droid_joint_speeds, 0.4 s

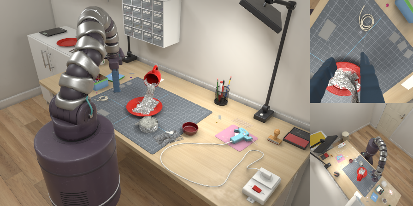R joints 28 19 -18 15 21 19 75, 658 -72 875, 6 -2 -100, 99 13 6, 72. Torso joints 207. Camera -802 -296 1665, 84 0 -54, -1 -100 -1

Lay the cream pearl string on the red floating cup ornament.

[-0.12, 0.19, -0.05, -0.23, -0.41, 0.12, 0.75, 0.38, 0.000]
